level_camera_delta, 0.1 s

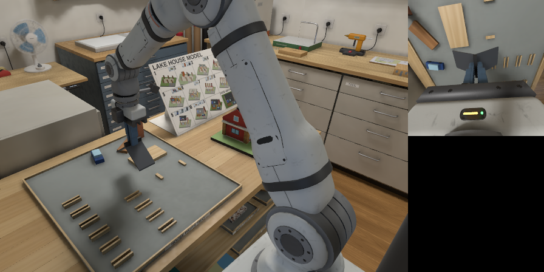R -211 441 698, -1 100 0, 70 0 -71, 7. Base. Camera 585, 0 52 85, 100 -1 0

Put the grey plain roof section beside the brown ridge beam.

R547482530500499499493
